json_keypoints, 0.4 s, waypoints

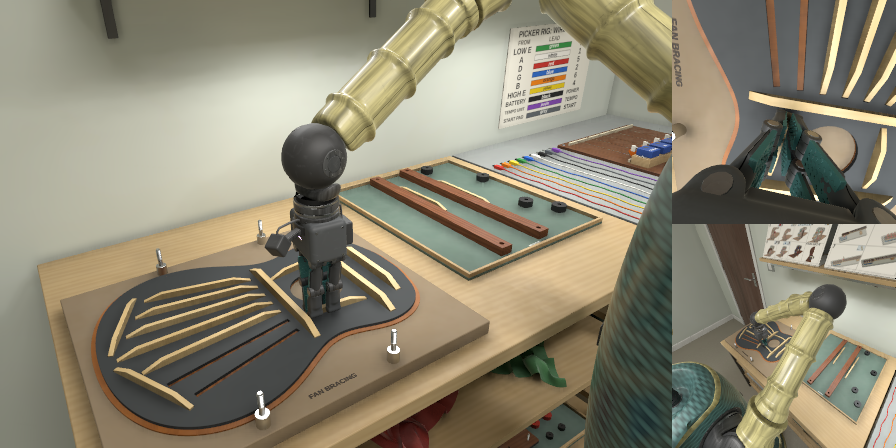R 555 141 52, 0 0 -100, 96 -29 0, 6. Base. Camera 63 554 501, 66 -60 -45, -68 -73 -2
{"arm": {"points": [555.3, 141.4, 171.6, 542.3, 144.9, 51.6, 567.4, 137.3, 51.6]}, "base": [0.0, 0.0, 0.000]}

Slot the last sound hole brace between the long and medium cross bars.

{"arm": {"points": [555.5, 141.4, 171.1, 537.6, 146.1, 51.2, 572.5, 135.6, 51.1]}, "base": [-0.1, 0.1, 0.000]}
